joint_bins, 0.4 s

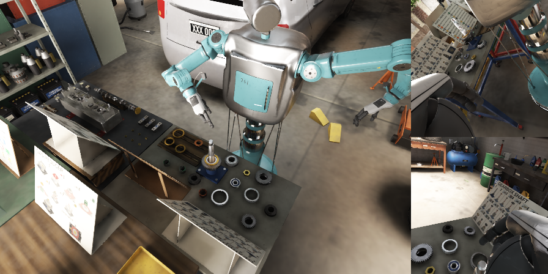R joints 53 39 -40 118 80 -77 32, 401 -70 336, -32 38 -87, 77 64 0, 54, tips 15 0 124, 15 94 125, 6 44 74. L joints 6 118 -129 99 44 76 -12, -76 529 229, 0 0 -100, -77 64 0, 78, tips 15 0 125, 24 -93 125, 6 -93 125. Torso joints 385. Base. Camera 1075 396 1105, -54 -40 -74, -56 83 -4

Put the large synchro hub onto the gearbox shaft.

133 129 132 135 130 124 135 142 128 128 128 128 128 128 128 128 128 136 129 121 126 126 133 127 207 128 128 128 128 128 128 128 128 128 102 128 128 128
